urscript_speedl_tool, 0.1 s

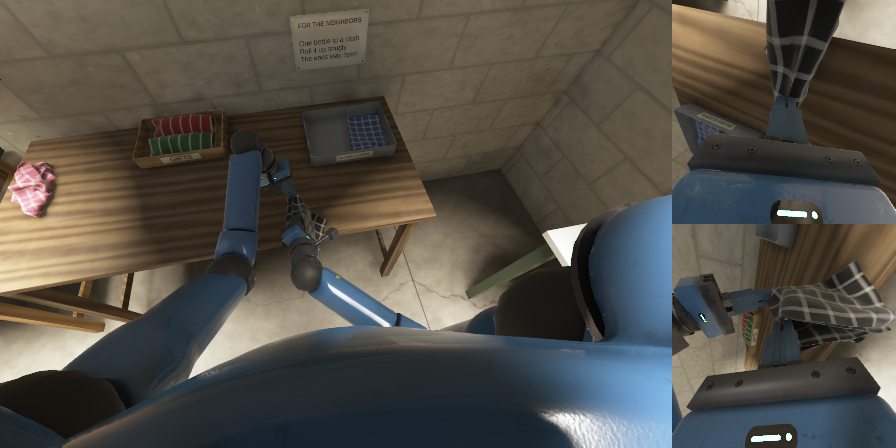R -118 672 377, -24 45 86, 52 81 -28, 3. L -143 682 491, 33 94 6, -92 34 -18, 2. Base. Camera 836, 0 88 48, 100 0 0

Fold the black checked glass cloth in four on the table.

speedl(in_tool([-0.104, 0.019, 0.044, 0.05, -0.06, -0.63]), a=5) # right
rq_move(253) # right
speedl(in_tool([-0.001, 0.101, 0.042, 0.32, -0.03, 0.03]), a=5) # left
rq_move(255) # left
set_base([0.000, 0.000, 0.00])
